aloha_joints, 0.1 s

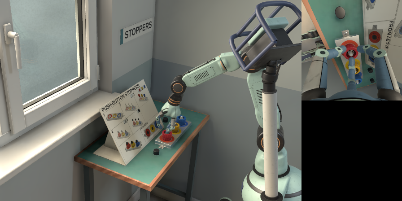R joints -13 4 110 -4 43 53, 451 99 98, 19 4 -98, 78 -61 13, 32, tips 0 -24 146, 21 12 146, -21 12 146. Torso joints 106. Base. Camera -207 1464 997, 43 -78 -44, -86 -50 5
[-0.227, 0.078, 1.911, -0.077, 0.749, 0.921, 0.22, 0.000, -0.024, 0.146, 0.021, 0.012, 0.146, -0.021, 0.012, 0.146, 0.106, 0.000, 0.000, 0.000]

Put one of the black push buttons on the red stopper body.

[-0.331, 0.088, 1.948, -0.130, 0.656, 1.000, 0.30, 0.000, -0.030, 0.146, 0.026, 0.014, 0.146, -0.026, 0.015, 0.146, 0.106, 0.000, 0.000, 0.000]
